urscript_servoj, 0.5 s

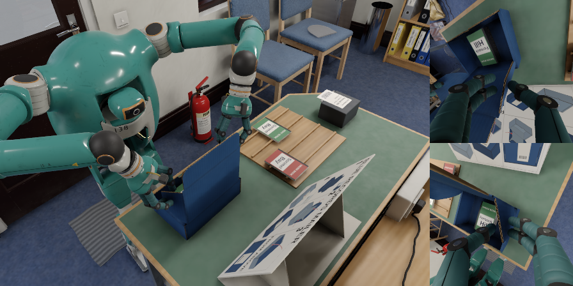R joints 99 67 -78 101 109 -63 122, 508 -123 188, 16 41 -90, 38 -87 -32, 19, tips 0 -18 146, 12 20 146, -12 18 147. L joints 90 65 -64 102 -78 70 125, 506 119 195, 18 -41 -89, 40 86 -32, 19, tips 0 19 145, 12 -18 148, -12 -14 147. Torso joints 478. Base. Camera 971 -379 847, -53 49 -69, 70 71 -4
servoj([1.7283, 1.1748, -1.3651, 1.7545, 1.9037, -1.0954, 2.1273]) # right
rq_move(216) # right
set_thumb([0.000, -0.018, 0.146]) # right
set_index([0.012, 0.020, 0.146]) # right
set_middle([-0.012, 0.018, 0.147]) # right
servoj([1.5728, 1.1421, -1.1198, 1.7742, -1.3547, 1.2167, 2.1755]) # left
rq_move(217) # left
set_thumb([0.000, 0.019, 0.145]) # left
set_index([0.012, -0.018, 0.148]) # left
set_middle([-0.012, -0.014, 0.147]) # left
set_torso([0.478])
set_base([0.000, 0.000, 0.0000])

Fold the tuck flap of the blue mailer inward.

servoj([1.7003, 1.1791, -1.2751, 1.6602, 1.9865, -1.2072, 1.6629]) # right
rq_move(189) # right
set_thumb([0.000, -0.026, 0.146]) # right
set_index([0.012, 0.024, 0.146]) # right
set_middle([-0.012, 0.025, 0.147]) # right
servoj([1.5755, 1.1497, -1.0491, 1.6875, -1.2681, 1.3057, 1.7137]) # left
rq_move(190) # left
set_thumb([0.000, 0.026, 0.145]) # left
set_index([0.012, -0.024, 0.147]) # left
set_middle([-0.012, -0.024, 0.147]) # left
set_base([0.000, 0.000, -0.0001])
